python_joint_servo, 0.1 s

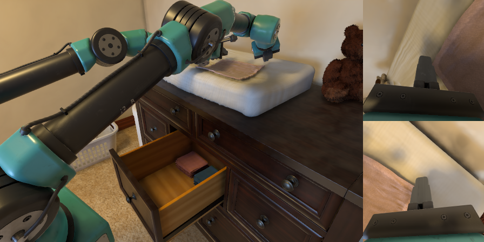R joints -1 63 39 -11 32 -37, 966 -290 554, 73 14 -67, 45 -84 31, 0. L joints -21 79 37 -73 22 -12, 980 -88 543, 86 -12 -49, -51 -21 -83, 0. Camera 26 -558 805, 67 53 -52, 59 -80 -5
right.servo_j([-0.014, 1.099, 0.677, -0.200, 0.557, -0.639])
right.gripper.move(0.000)
left.servo_j([-0.367, 1.382, 0.646, -1.277, 0.383, -0.204])
left.gripper.move(0.000)

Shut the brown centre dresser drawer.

right.servo_j([-0.019, 1.094, 0.679, -0.214, 0.569, -0.646])
left.servo_j([-0.368, 1.368, 0.676, -1.368, 0.398, -0.135])
